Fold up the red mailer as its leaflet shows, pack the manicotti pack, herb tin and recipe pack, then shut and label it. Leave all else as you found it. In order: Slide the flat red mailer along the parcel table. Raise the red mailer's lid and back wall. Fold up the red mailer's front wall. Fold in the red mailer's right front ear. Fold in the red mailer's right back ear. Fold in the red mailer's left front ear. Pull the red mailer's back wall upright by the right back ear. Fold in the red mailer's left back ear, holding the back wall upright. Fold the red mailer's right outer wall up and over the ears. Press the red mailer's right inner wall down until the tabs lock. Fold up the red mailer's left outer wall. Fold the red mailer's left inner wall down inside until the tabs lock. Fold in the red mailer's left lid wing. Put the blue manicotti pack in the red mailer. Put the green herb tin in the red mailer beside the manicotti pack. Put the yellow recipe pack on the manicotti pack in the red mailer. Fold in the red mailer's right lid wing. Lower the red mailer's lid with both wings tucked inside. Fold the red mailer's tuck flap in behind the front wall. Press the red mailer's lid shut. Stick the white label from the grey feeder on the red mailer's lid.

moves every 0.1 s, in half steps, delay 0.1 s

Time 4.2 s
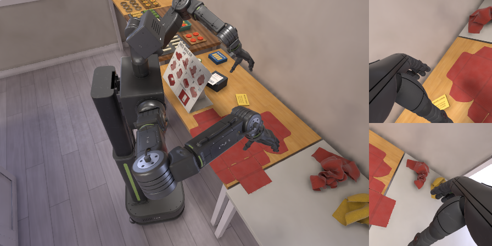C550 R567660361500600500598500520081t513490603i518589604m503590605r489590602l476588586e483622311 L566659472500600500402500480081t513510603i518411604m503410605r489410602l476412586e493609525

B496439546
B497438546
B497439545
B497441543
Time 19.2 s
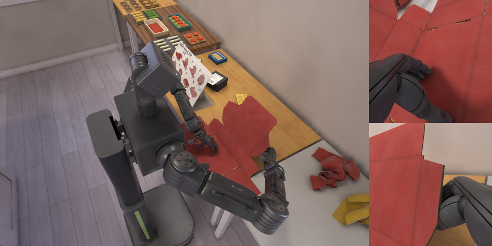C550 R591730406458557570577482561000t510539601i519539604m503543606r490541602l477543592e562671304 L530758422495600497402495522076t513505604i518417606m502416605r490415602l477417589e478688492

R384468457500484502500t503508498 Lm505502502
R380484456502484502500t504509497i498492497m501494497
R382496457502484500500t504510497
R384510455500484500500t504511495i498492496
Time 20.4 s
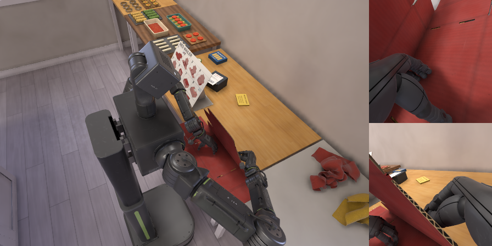C550 R570725399450556566571483568000t510540602i517538604m503544606r489541602l477543592e557668295 L530758421495600497403496522075t513505604i518417606m504418605r490415602l477417589e478688492

R627530549500516500500t504504499l500501500 Lm501498501
R621550548500518498500t504505498m500495497r500501500
R612570542500518498500t503502499m500496497
R604586535500518498500t504504499m500495497 Lm501498501
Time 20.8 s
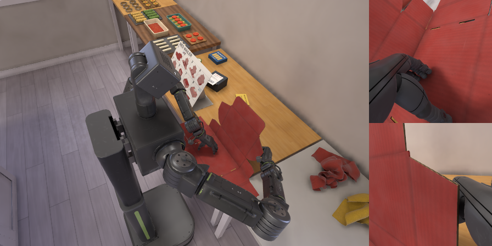C550 R592731407456556570577483562000t510540602i517538604m503544606r489541602l477543592e564673310 L530758421495600497403496522075t513505604i518417606m504417605r490415602l477417589e478688492

R593584515500516498500t504507497i499497498
R577554465t504508497i499496498m501494497 Lm501498502
R564516416498508500500t503499501i501501501m501497499r500501500
R554486380t503498500i502502501 Lm500498502
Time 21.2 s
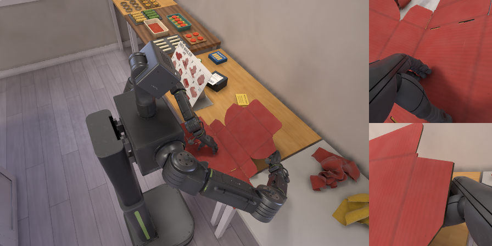C550 R608743407461556573581483556000t509540602i517537604m503544606r489541602l477544592e564680319 L530758421495600497403496522075t513505604i518417606m504417605r490415602l477417589e478688492

R541476381t502498500i502503501m500497499
R526480421t501497500i501503501m500498499 Lm500498501
R511490463t501499500i501502501m500498499
hold
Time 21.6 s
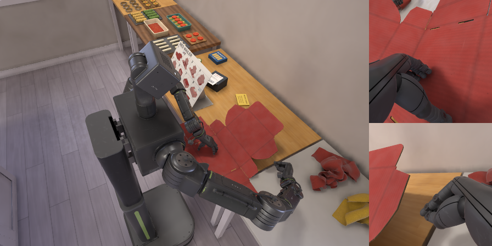C550 R614740390462557573582483555000t510539602i518538604m503543606r489542602l477544592e563677312 L530758421495600497403496522076t513505604i518417606m503416605r490415602l477417589e478688492

hold
hold
hold
R458480472497500485500t501498500i501502501 L500494502499506504500t500497500i500502500m500502501r500503500l500503501
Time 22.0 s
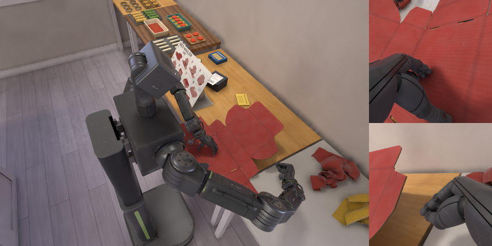C550 R615740389462557573582483555000t510539602i519539604m503543606r489542602l477544592e563676312 L530758421495600497403496523076t513505604i518417606m504416605r490415602l477417589e478688492

R416460446493498470500t500491501i502508502m500505500r500507501l499506501 L503478505499512504500t500494500i500504500m500505501r500505500l500505502
R383444424491496458500t500479503i503520504m499518502r500514501l498516501 L511474506500522500500i500504500m499505500r500505500l500505502
R370438418490494455500t500471502i501528502m499523500r500522501l499523500 L515478505501532496500t500495500i500504500r500505500l500506501e518454511
R368440420490494455500t501477501i500525500m501516499r500517500l501520499 L521490508499540494500t500495500i500504500m500504500r500505500l500505500
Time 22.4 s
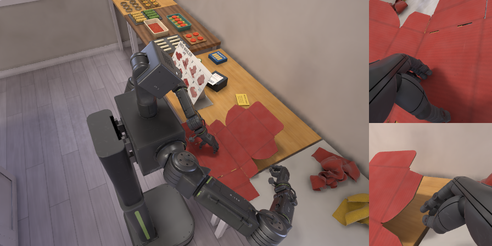C550 R599733378474567570577470557021t510522604i521554608m502558608r489555603l475558593e552670289 L532755422494600497406495533065t513499604i518421606m503420605r490421602l477426592e479684494

R369448428492496456500i499515499m501511498 L525496509497544493500t500495500i500504500m500505500r500505500l500503500
R372472441496498457500t501495500i498507498r500508499l501506499 L527498511497542491500t500495500i500504500m500505500r500505500l499500499
R374494455500500457500 L525498510497540491500t500495500i500504500m500505500r500505500l499498499
R374516465501504458500t501500500 L523498508499540492500t500495500i500504500m500505500r500505500l499498498
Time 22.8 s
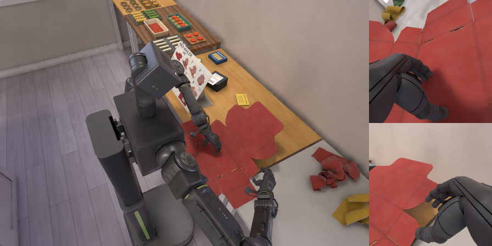C550 R578727367492574567566453559047t511509604i519569606m503569606r489568602l476570592e536662273 L536754423498600497417500556054t513493604i517426606m503426605r490427602l478432593e483676495

R373526469504508456500r500501500 L525498509499542492500t500495500i500504500m500505500r500505500
R371534471506510454500i499500500 L525498509499542492500t500495500i500504500m500505500r500505500l499495498
R371536471506512454500t501501501 L525496509497540491500t500496500i500504500m500505500r500505500l500494499
R371538471506512454500 L519496507499530494500t500496500i500504500m500505500r500505500l500495500
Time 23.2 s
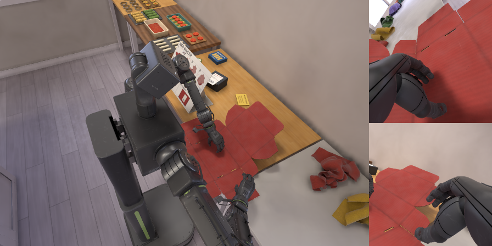C550 R557732362515570569554435554047t512510604i518569606m503569606r489569602l476571592e532661270 L541754424502600496434504575043t513488604i517431606m503432606r490433602l477427591e491666492

R370540475506510454500 Lt500496500i500505500m500506500r500505500
R369550495509508459500e519596532 Lt500496500i500505500m500506500r500505500
R369566517511506463500e516634550 Lt500496500i500505500m500506500r500505500
R376580545514506468500e495662562 Lt500496500i500506500m500506500r500505500
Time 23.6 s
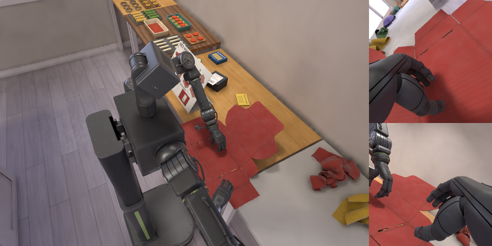C550 R536740360536560571538421547046t512510605i518569606m503569606r489569602l476571592e534676275 L543754425503600496440505580033t513483604i517437606m503439606r490439602l477424592e495661490

R382588560515504472500e455670561 L498500502i500506500m500506500r500505500
R390592572518504477500e418664561 Lt500496500i500506500m500506500r500505500
R397592575516504478500e392646560 Lt500496500i500506500m500506500r500505500
R430576573513504484500e401610553 Li500506500m500506500r500505500
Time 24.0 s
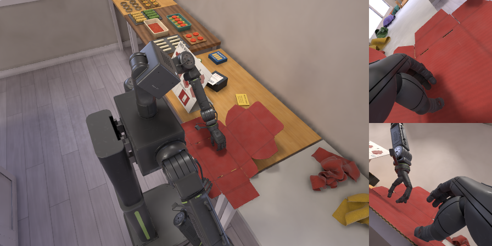C550 R518755371547545576526411537046t512510605i518569606m503569606r489569602l476571592e523705285 L543754425503600496440505580021t513479605i517444606m503446606r490445602l477424592e495661490

R470556566506502489500e429572544 Lt500496500i500506500m500506500r500505500
R508536558e462542532 Lt499496500i500506500m500506500r500505500
R527526552e479526525 L500502500t499496500i500506500m500506500r500505500
R526516535e487516516 L500514500t500496500i500507500m500506500r500505500
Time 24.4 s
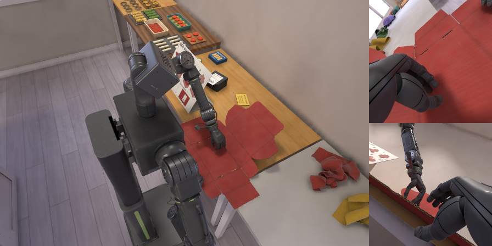C550 R516763382550540577522408534046t512510605i518569606m503569606r489569602l476571592e513715292 L543754425503600496440505580010t513475605i517451606m503454606r490451602l477425592e495661489

L498530500t500496500i500507499m500505499r500505500
L496538499t500495500r500505500
R498498500 L496536499t500495500
R498476500497500504500 L498524500t500495500i500501500
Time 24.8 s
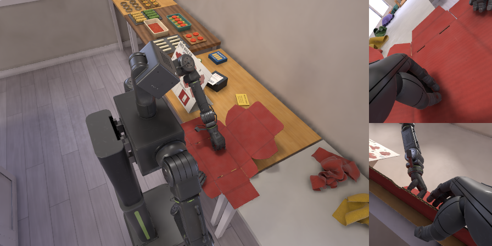C550 R518764385550541577522409534046t512510605i518569606m503569606r489569602l476571592e512716293 L542758425503600496440505579000t512470605i517458605m503458605r490457602l477425592e495665489

R500450502493500507500 Lt500495500
R507428505486500510500 Lt501495500
R515422509484500511500
R526424515479500513500 Lt502491497i500505498m500502499
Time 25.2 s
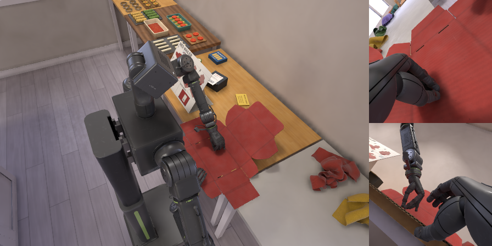C550 R518754385548548573526413541048t513509605i518569606m503569606r489569602l476571592e514710287 L542758425503600497440505580000t512468605i517458605m503458605r490458602l477425592e496665489

R537428523477500514500 Lt503477489i499513494m500506497l500501500
R550436529473500517500 Lt506465479i498519490m501509495l500502501
R558446537470500521500t500507500 Lt508463474i498521488m501510494
R566462540468500523500t501510500 Lt508465476l500502501
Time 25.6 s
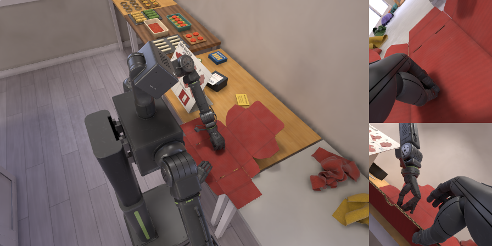C550 R525744389542564564535423554054t513502604i518569606m503569606r489569602l476571592e518704282 L543759425504600496440505580000t510460602i517462604m503460604r490458602l477426592e496665488

R569476545465500524500t500512500 Lt508469478
R571494547463500524500t499513499 Li498517490l501500500
R571508547464498522500t498512499e571504545
R568526543466498520500t499511499
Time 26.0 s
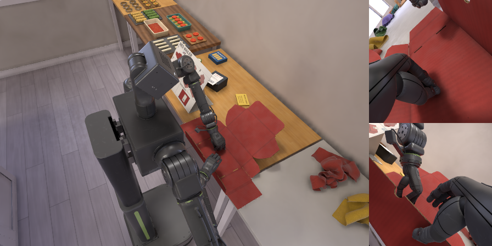C550 R536742396531582548545442568047t513509604i518569606m503569606r489569602l476571592e526703286 L543759425504600496440506579000t511459602i517463603m504460604r490458602l477427592e496666488

R564538540470500519500
R557552533479502515500t499508500
R548562527486502508500
R533552518
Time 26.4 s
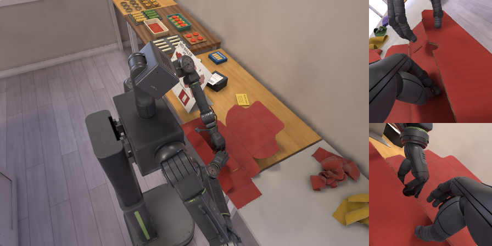C550 R545748401522590537549457576046t513511604i518569606m503569606r489569602l476571592e535704294 L543759425504600496440506579000t511459602i517463604m504460604r490458602l477427592e496666488

R525542510t499507500
R504500503500500500500i500499500m500499500l500499500 L506502503
Rt500501502
Rt500500502 L507502505500500500500
